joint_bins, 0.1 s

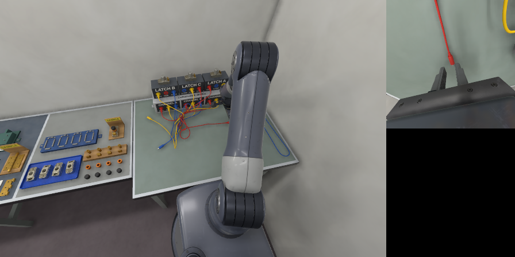R joints 17 54 84 -22 41 92, 519 -195 49, -1 -26 -97, 100 -5 0, 24. Torso joints 538. Base. Camera 12 138 753, 56 -12 -82, -20 -98 0

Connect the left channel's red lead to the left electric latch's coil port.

128 132 126 127 126 131 57 128 128 128 128
